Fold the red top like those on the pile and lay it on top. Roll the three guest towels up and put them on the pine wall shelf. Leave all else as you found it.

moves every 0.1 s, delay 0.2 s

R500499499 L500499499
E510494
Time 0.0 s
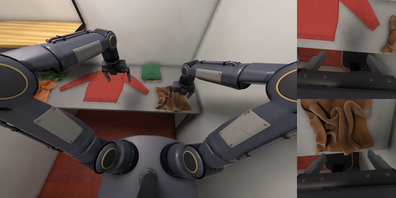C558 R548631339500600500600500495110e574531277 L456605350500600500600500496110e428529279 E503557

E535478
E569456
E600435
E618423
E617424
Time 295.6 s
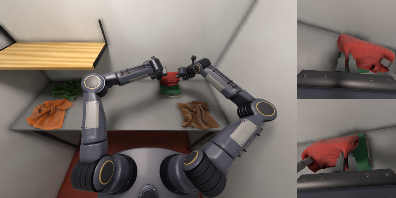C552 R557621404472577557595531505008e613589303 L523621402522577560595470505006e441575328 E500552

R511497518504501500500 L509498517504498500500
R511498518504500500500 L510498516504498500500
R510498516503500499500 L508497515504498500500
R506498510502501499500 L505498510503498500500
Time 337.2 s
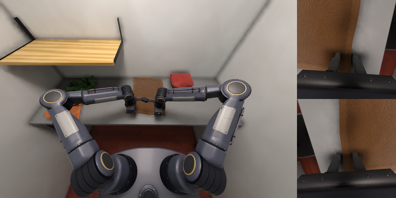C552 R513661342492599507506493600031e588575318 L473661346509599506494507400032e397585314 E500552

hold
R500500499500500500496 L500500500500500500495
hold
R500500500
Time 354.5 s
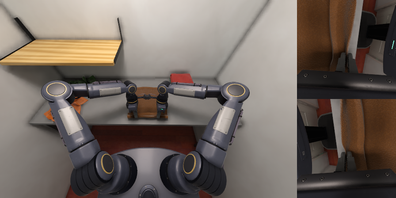C552 R516655332489592464501537593004e590580319 L477655332510592463499463407006e406576316 E500552

R500500507486500501500 L500500508486500499500e508523515
R500500510485500501500 L500500510485500500490e512524516
R500501514484500501500 L500501514484499500500
R500501518483501501500 L501501518483499499500
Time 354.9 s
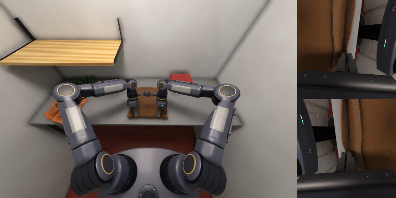C552 R516655336487583446500554584004e587587324 L477655336511583445499445416006e409584322 E500552

R500502522482501501500 L501502522482499499500
R501502524482501501500 L500502524483499499500
R500501517488500501500 L500501516489500500500
L500500506496500500500
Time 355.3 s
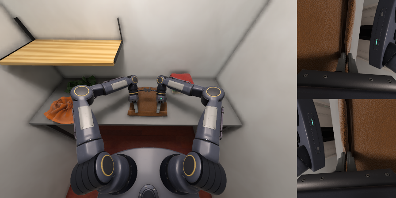C552 R516656344486569429501572570004e578598330 L477656344513569429499428430005e419595329 E500552

hold
hold
hold
hold
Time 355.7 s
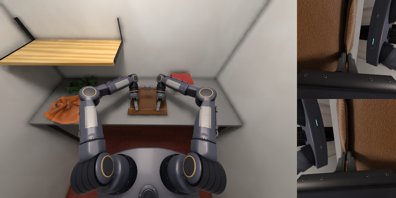C552 R516656345486566427500574567004e575600331 L477656346513566426499426433005e421597330 E500552

R500501502 L500501502
R500503505 L500503505
R500503505 L500503505
R500501503501500500512 L500501503501500500511
R501500501502500500500 L500500501502500500500
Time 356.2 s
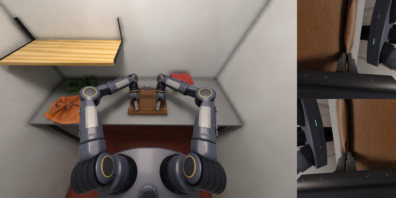C552 R516657347485566427500574567004e574601332 L477657348514567427499426433005e423598331 E500552

R501499501503500500513 L500499501503500500512
R500499503505500500500 L500499503505500500500
R500499506506500500500 L500499507506500500500
R500499509508500500500 L500499510508500500500
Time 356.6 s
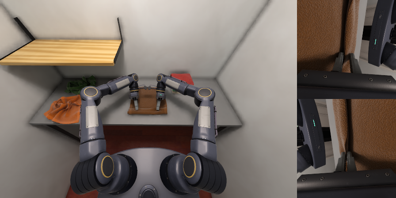C552 R516657348485570430500571570017e574599331 L477657349513570429499429430017e422597330 E500552

R500498511510500500500 L500498511510500500500
R500497510512500500500 L500498509512500500500
R500497507512500500508e508492496 L500497507512500500508
R500495503513501500500 L500495503513500500500
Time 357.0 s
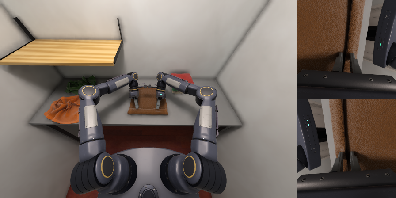C552 R516657352486577438500563578017e575595330 L477657353513577438499437422017e421593329 E500552

R500492499514501500508 L500491499514500500516e484483489
R500487496516500500500 L500487496516500500500
R500485495517500500507 L500485495517500500507
R500486494517500500500 L500486494517500499500
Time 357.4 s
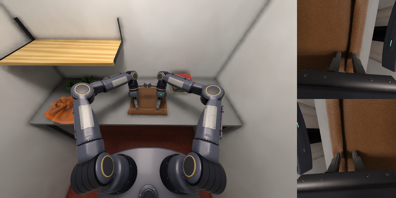C552 R516655353485587454501547588033e581588326 L477655354513587453499453412033e415585325 E500552

R500489494517500500503 L500489493517500499503
R500492493517500500500 L500492493517500499500
R500495492516500501503 L500495492517499499503
R500497491517500502500 L500497492517499498500
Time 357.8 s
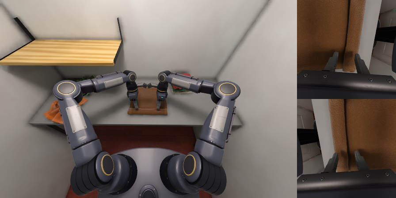C552 R516649351486597479501521598043e588577320 L477650352514597479499479402043e409574317 E500552

R500498490517501503503e515484481 L500498490517500497503e485484479
R500498489517501503500e515484480 L500498489517500496500
R500498488517500504503e514484479 L500498488517500495503
R500498487518499505500 L499498487517501495500
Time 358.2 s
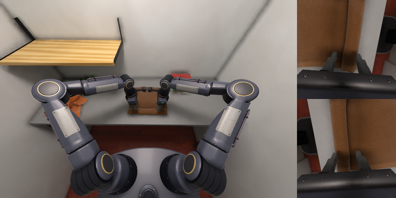C552 R516649348482598503501497600049e593570312 L477649348518598503499503400049e403567308 E500552

R500499486517499505500 L499499486516501495500
R500499490510499503500 L500499490510501496500
L500499496504500498500
R500500500500500501500
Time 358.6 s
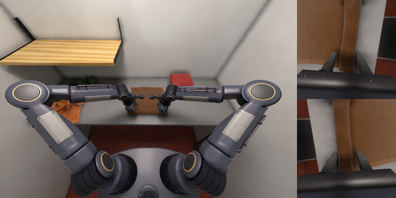C552 R516648343477594523501477597052e597563304 L477649344524595522499523403052e399560299 E500552

hold
hold
R500508499501501494493 L500509499500499506493
R500516500502503490486 L500517500501498510486
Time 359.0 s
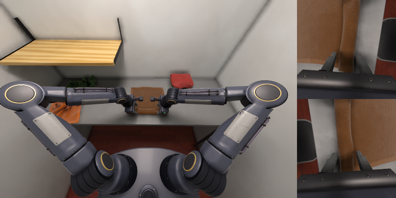C552 R516648343476594524501476597052e597563303 L477648344525594523499524403052e399559298 E500552

R500520500501503489500 L501520501502497510500
R501517499501502493500 L500516501502498507500
R500514498501501496500 L500514499501499504500
R500512498 L500512499
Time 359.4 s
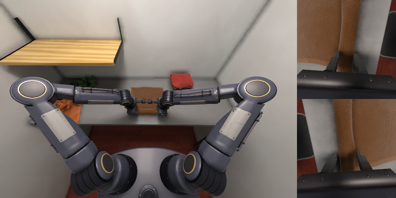C552 R516656343488596526501474597052e590563310 L477656344512596526499526403038e407559305 E500552

R500510499 L500510499
R500507500499500500500 L500507499499500500494
R500503500497500500488 L500504500497500500500
R500501500494500500488e504509504 L499501501494500501490
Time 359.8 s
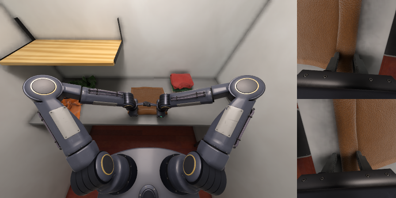C552 R516660343490596526501474597038e588565312 L477660344511596526499526403038e408561308 E500552

R500499502489500500500 L499500502489500501490
R501499503484500500493 L500500503485500500490
R500499503482500500500 L500500503482500500490e497523515
R500500503482500500493 L500500503481500500490
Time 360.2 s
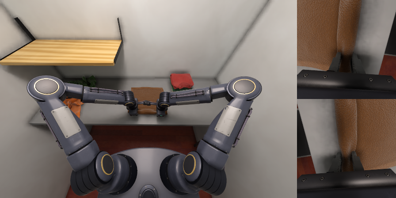C552 R516660344490598515501485599021e589569315 L477660345510598515499515401029e408565311 E500552

R500500503484500501500 L500499503483500500490
R500500502486500501493 L500500503486500500500
R500500501490500500493 L500500502490500500500
R501500501493500499495 L500500501493500500490
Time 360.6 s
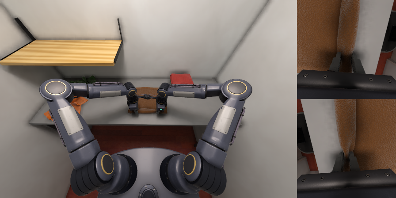C552 R516660345489599491501509600010e589576319 L477660346510599491499491400028e408573316 E500552

R501500500497500499495 L500500500497500500490
R501500499499500500495 L500500498499501500492
R501499495 L499499494499500500493
R501497490499500500500 L499497489498500500494
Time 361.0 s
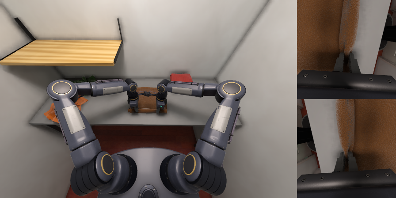C552 R516659346489598483501518598009e588578320 L477659347510598483499483401012e409575318 E500552

R500493483497500499500 L499494482497500500495
R500490478496500499500e504497496 L500491476496500500495
R500489475495500500500 L500489474495500500500
R500489476494500500500 L500489475494500500500
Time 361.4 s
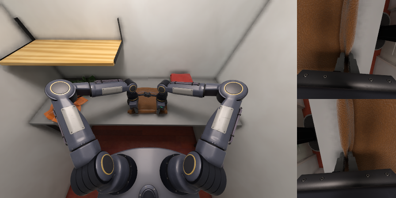C552 R516658341489597480501520598009e589576318 L477658342510597480499480402010e408573315 E500552

R500491480492500500500 L500491480493500500500
R500494486492500500500 L500493486492500500500
R500497494492500500500 L500497493492500500500
R500498498490500500500 L500499498491500500500
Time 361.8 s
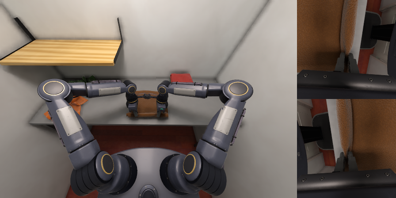C552 R516654333489595472501528596009e590575317 L477654334510595472499472404010e407571314 E500552

R500500503489500501500 L500500503489500500500
R500500506488500501500 L500500505488500500500e506520514
R500501509486500501500 L500501508487500500500
R500501510485500501500 L500501511486500499500
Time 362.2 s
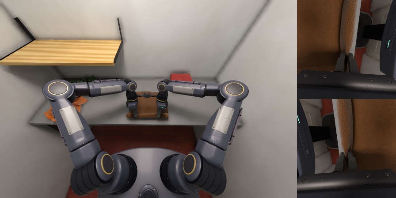C552 R516653333488590457501543590009e588580320 L477654334511590457499457410010e408577318 E500552

R500502514484501501500 L500502515484499499500
R500502517483501501500 L500502517483499499500
R501504521482501501500 L500503521482499499500
R501504523482501501500 L500504523482499499500
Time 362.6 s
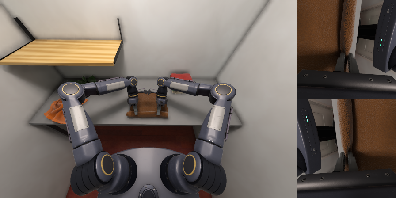C552 R516654338487580441501559581009e582589326 L477654339512580441499441420010e414587325 E500552

R500502515488500500500 L500503515489500500500
R500500505495500500500
R500499498 L500498499500500500500
L500499498
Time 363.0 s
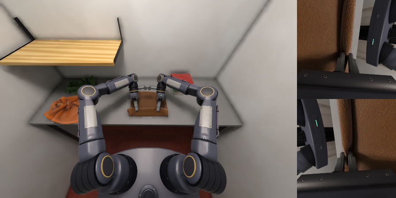C552 R516655345486566426500575567009e574598331 L477656346513566426499426433010e422595330 E500552

hold
hold
R501500496499500500500 L501500496499500500500
R502500493498500500500e504505499 L502500493
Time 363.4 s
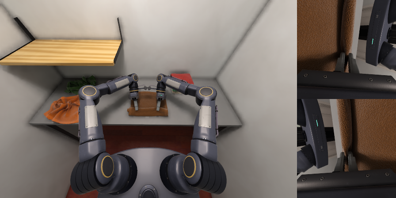C552 R516655345485566427501574567009e575598331 L477655346513566426499426433010e422596330 E500552

R503500491498500500500e505504499 L502500491498500501500
R503500490498500500500e505503499 L502500491
R503500490498500500500e506503498 L502500490498500500500
R502500491498500500500 L502500491
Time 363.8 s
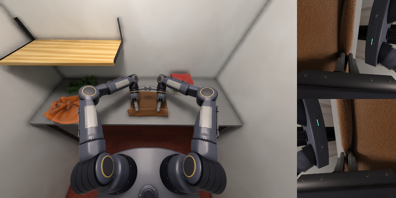C552 R517656343485565425501576566009e577598330 L478656343513565425500424435010e421596330 E500552

R501499494 L502500494
hold
hold
hold
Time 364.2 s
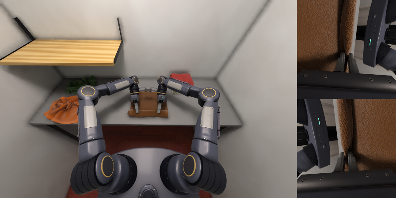C552 R517656340485564424501576564009e579599330 L479656341513564424499423436010e421596330 E500552

R501500502 L500500502
R502501505501500500510 L501501505501500500510
R502501507502500500500 L501501507502500500509
R501500506504500500511 L501500506504500500511
R500499506506500500500 L500499506506500500500
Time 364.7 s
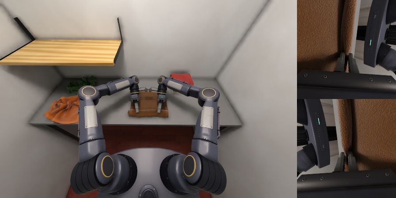C552 R518656342485565425501576565009e578599330 L479656343513564425499424435010e422596330 E500552

R500498506508500500512 L500498507509500500500
R500498509509500500500 L500498509510500500500
R500498511510500500500 L500498511510500500500e498494498
R500499513509500500500 L500498513509500500500e500498500
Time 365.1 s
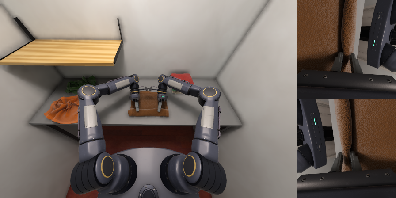C552 R518656345485571431501570572021e579596329 L479656346513571431499431428021e421592329 E500552

R500498514510500500500 L500498514509500500500e500494498
R500498512510500500500 L500498512510500500500e499492498
R500497508511500500509 L501497508511500500509
R501494503512500500500 L500494503513500500500
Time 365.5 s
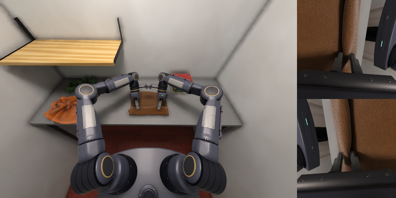C552 R518656351485581443501558582021e579592328 L479656352513581442499442419021e421590328 E500552

R500490500514500500516 L500490499514500500516
R500485498516500499500 L500485497516500500500
R500483497517500499523 L500483497516500499517
R500483495517500500500e515476482 L500483496517500499500
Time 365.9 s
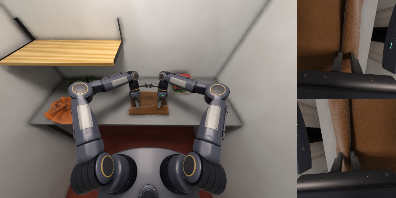C552 R518653352485589457501544590021e583584324 L479653353513589456499456410034e416582324 E500552

R500486495517500501526e515479482 L500486495517500500503
R501491494517500501500e514481482 L500491494517500500500
R500495493517500501529 L500495493517500499503
R500498491517501501500 L499498491517499497500
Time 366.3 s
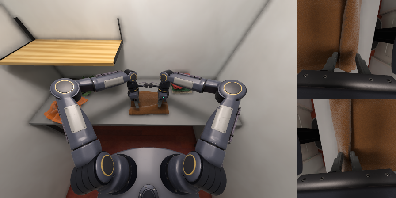C552 R518647351486597479501521598024e589574317 L479647351513597479499479402047e410571316 E500552

R500498489516501503507 L499498489516499497503
R500498486516500504500 L500498486516500496500
R500498484516499504503 L501498484516501495503e488482475
R500498483517499504500 L500498483517501495500e489482473
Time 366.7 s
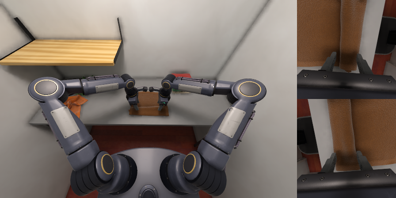C552 R518646347483598503501497600053e595565308 L479646348517599502499502400053e406562306 E500552

R500499483516499505500 L499499483516501495500
R500499488510499504500 L500499487510501496500
hold
R499500499
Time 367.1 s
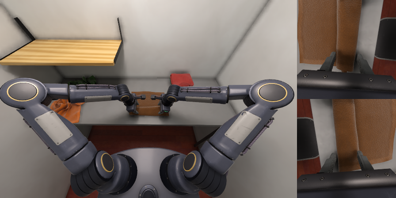C552 R518646341476594525501474597056e597558299 L479646341524594525499526403056e402555297 E500552

R500500499
R500501499501500499482 L500501499501499501482
R501507499507502496500 L500507499507498504500
R500514498512503493464 L500514498512498507464
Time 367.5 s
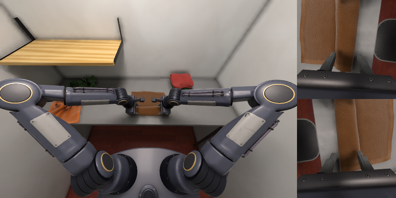C552 R518646341476594525501474597056e597558298 L479646341525594525499526403056e402555296 E500552

R500516498512502493500e481496514 L500516498512498507500
R500516499509502494460e486504517 L500516499510498505460
R500515499505502496464 L500514500505498504461
R499513499503502497500 L500513499502498504500
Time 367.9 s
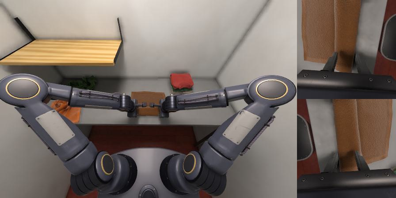C552 R518652340484591539501461592029e590556303 L479652341516591539499539408032e410552300 E500552

R500511500501501498500 L500511500
R500509501500501498500 L500510500
R500507502 L500507502500500501500
R500504503 L499504504
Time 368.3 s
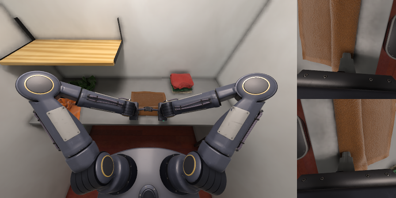C552 R518657341489590542501457590000e587559308 L479657341512590542499542409000e413555305 E500552

R501501506 L500501506
R501500507 L500500507
R500500509 L500500509
R500500510 L500499510
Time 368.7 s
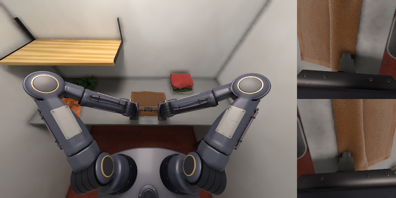C552 R518658343490590542501458591000e587560309 L479659343511590542499542409000e413557307 E500552

R500499512 L500499513
R500499514 L500499514
R500499516 L500500516
R500499518 L500500517
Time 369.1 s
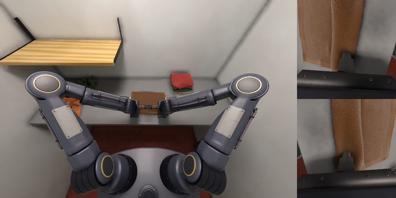C552 R518659348490590542501458591000e587561310 L479659349511590542499542409000e413558308 E500552

R500499520 L501499519
R500500519e501508506 L501499519
R500500513 L500499513
hold
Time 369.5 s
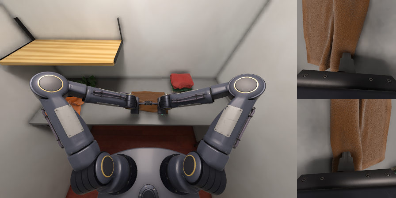C552 R518659356490590542501458591000e587563312 L479659357511590542499542409000e414560310 E500552

hold
L500499499
R500499499
R500498499 L500499500
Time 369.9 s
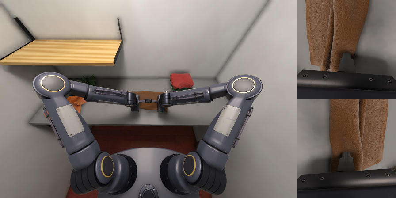C552 R518659358490590542501458591000e587564312 L479659358511590542499542409000e414560310 E500552

R501490501501500499500 L500491501501499501500
R501481503502501498520 L499480503503499501520e500492493
R501477507503501498500 L499477507503499502500e500491493
R501483510502501498523 L498483510502499502523e501495496
R501491517 L499491517501499502500e503502503
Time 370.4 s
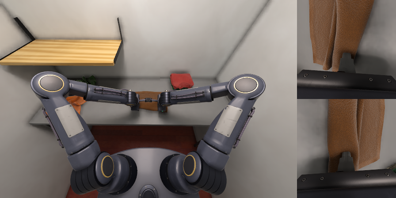C552 R518654358492589544501456590000e586561310 L479654359509589544499544410000e413557308 E500552

R501497524499500500519 L497497524499499502526
R500501534498500500500 L495501534498498503500
R501503541497500500503e497522518 L494503540497498503503
R500504545496499501500 L494504544495499503500
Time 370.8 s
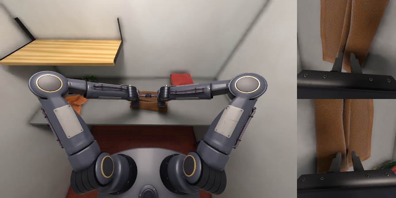C552 R519651367493590544501456590026e585563312 L478651368506590544499544410026e415560311 E500552

R501505546494499501503 L494505545494499503503
R500506541494500501500 L496506540494499502500e510528522
R500506531494500500500 L497506531494499501500
R500508521492500500500 L498508521492500501500
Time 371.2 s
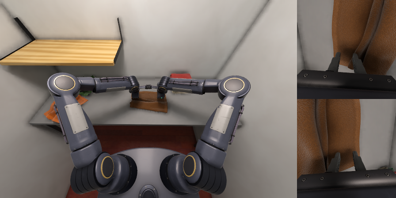C552 R519653385492593537500463593032e582573320 L475653386501593537499537407032e419569319 E500552

R500510514489500500500 L499510514489500501500
R500512508488500501500 L500513507488500500500
R500512504489500501500 L500513504489500500500
R500511502493500500500 L500511502493500500500
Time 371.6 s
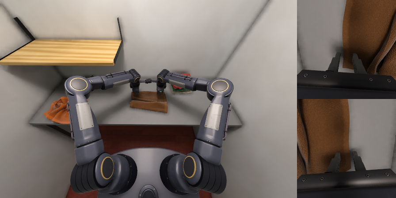C552 R519658394491597522501478598032e577582326 L475658394500598522499522402032e424579326 E500552

R500508500497500500495 L501508500498500500496
R500504499500500500500 L500504499
R500503498502500500490 L500503498501500500491
R500503498503500500500 L500503498502500500500
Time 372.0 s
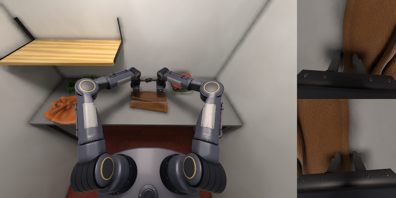C552 R519661395491598515501485599032e575586328 L475661395500599516499516401031e426582328 E500552

R501502498504501500494 L499502497504500500495
R501502497504501500500 L499502496505500500500
R501502496505500500496 L499502496505500500494
R501502495505500500500e508499497 L499503495504500500500
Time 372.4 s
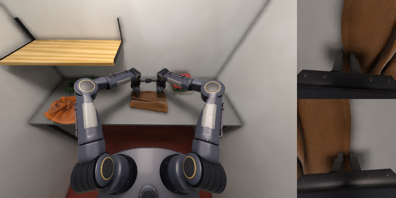C552 R519661395491598519501481598017e576584327 L475661395500598519499519402018e424581327 E500552

R501502496505500500494 L499502496505500500494
R500502496505500499494 L499503495505500500494
R500502496505500499495 L500502496505500500500
R500502497504500500500 L500502496503500500500
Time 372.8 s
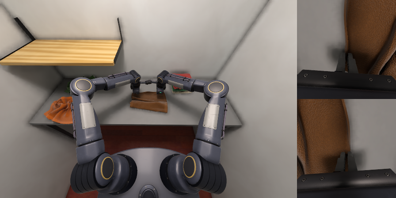C552 R519661393491596526501474596003e578583326 L475661393500596526499526404004e423578325 E500552

hold
R501502498 L499503498
hold
hold
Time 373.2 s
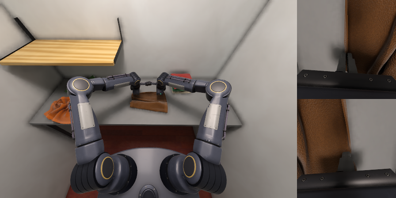C552 R519661393491595530501470595000e579581325 L475661393501596529499529404004e422577325 E500552

R501494499496500499500
R501488499493501499514
R500486499492501499500
R500489499491500499526
R500493501489500499500
